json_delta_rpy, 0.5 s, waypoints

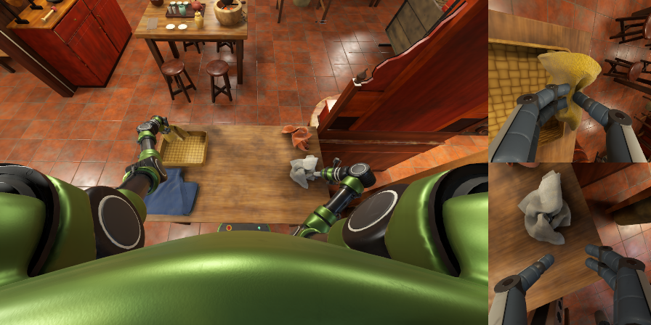R 362 -411 1003, 16 -13 -98, -34 -94 7, 46, tips 0 -32 145, 12 31 146, -12 31 147. L 719 487 957, 43 1 -90, 90 -3 43, 2, tips 0 13 143, 12 -6 145, -12 -6 145. Base. Head 0 66. Camera 94 1 1813, 41 0 -91, 0 -100 0

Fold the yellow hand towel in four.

{"right": {"position": {"x": 0.4, "y": -0.1, "z": -0.2}, "rotation": {"roll": 0.1, "pitch": 0.0, "yaw": 0.0}, "grip": 0.36, "thumb": {"thumb_x": 0.0, "thumb_y": 0.1, "thumb_z": 0.0}, "index": {"index_x": 0.0, "index_y": 0.1, "index_z": -0.1}, "middle": {"middle_x": 0.0, "middle_y": -0.2, "middle_z": 0.0}}, "left": {"position": {"x": -40.4, "y": 0.0, "z": -22.8}, "rotation": {"roll": 0.1, "pitch": 4.5, "yaw": 0.1}, "grip": 0.00, "thumb": {"thumb_x": 0.0, "thumb_y": -26.6, "thumb_z": -15.4}, "index": {"index_x": 0.0, "index_y": 21.5, "index_z": -11.8}, "middle": {"middle_x": 0.0, "middle_y": 22.9, "middle_z": -13.1}}, "base": {"forward": 0.1, "left": -0.1, "turn_left": 0.0}, "head": {"pan": 0.1, "tilt": 0.0}}
